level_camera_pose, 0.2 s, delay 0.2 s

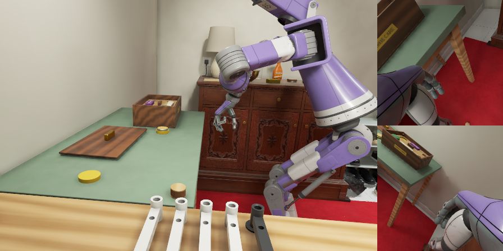R 364 116 1616, 0 100 0, -100 0 -4, 26, tips 15 26 124, 24 67 125, 6 68 125, -10 40 66. L 199 329 1165, 27 95 -13, 86 -30 -41, 50, tips 15 -14 125, 24 -79 125, 6 -79 126, -10 -40 66. Base. Camera 1072, 1 27 96, 100 -4 0
R591529654500600500400500496026t500500500i500500500m500500500r500500500 L550582541527595487586470459050t500500500i500500500m500500500r500500500 B500500500

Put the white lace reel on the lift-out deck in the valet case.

Rt500500501 L553605532516598492587482455050
